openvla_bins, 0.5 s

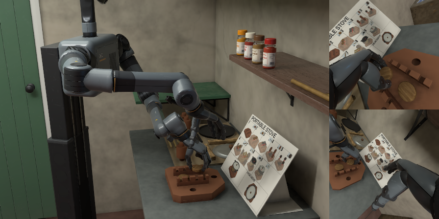R 144 106 1394, 3 95 31, 79 -21 57, 96, tips 17 -13 122, 29 106 123, 6 107 125, -18 107 121. L 142 250 1681, 2 95 31, -96 -6 27, 39, tips 17 -19 123, 26 -74 125, 6 -74 125, -14 -43 57. Base. Camera 845, -3 -95 -31

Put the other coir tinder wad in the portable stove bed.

128 128 128 128 128 128 255 128 128 128 128 128 128 128 128 128 128 128 128 128 132 129 127 127 128 66 128 128 128 128 128 128 128 128 128 128 128 128 128 128 128
